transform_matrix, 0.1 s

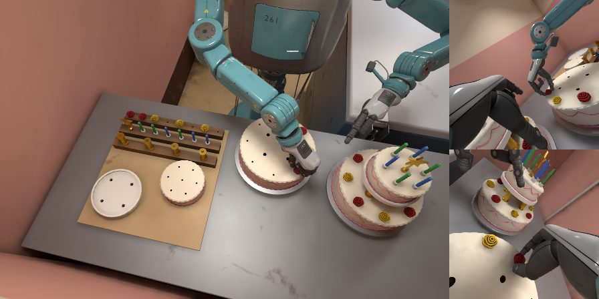R 572 120 122, 0 0 -100, 53 85 0, 13, tips 15 27 124, 15 65 126, 6 45 63. L 462 241 193, 39 -28 -88, -81 35 -47, 71, tips 15 12 123, 15 -104 124, 6 -44 75. Base. Camera 914 -22 842, -44 -10 -89, -22 98 0
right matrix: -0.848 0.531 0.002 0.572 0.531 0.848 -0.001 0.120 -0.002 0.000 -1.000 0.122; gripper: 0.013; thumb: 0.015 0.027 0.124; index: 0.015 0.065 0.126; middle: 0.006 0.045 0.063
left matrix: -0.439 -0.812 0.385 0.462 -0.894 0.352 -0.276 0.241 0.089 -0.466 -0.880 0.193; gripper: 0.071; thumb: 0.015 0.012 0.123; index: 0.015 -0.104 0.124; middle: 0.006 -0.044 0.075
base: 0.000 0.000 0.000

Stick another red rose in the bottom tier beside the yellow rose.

right gripper: 0.014; thumb: 0.015 0.025 0.124; index: 0.015 0.066 0.125
left matrix: -0.439 -0.812 0.385 0.462 -0.894 0.352 -0.277 0.240 0.089 -0.466 -0.880 0.193; index: 0.015 -0.106 0.124; middle: 0.007 -0.044 0.075
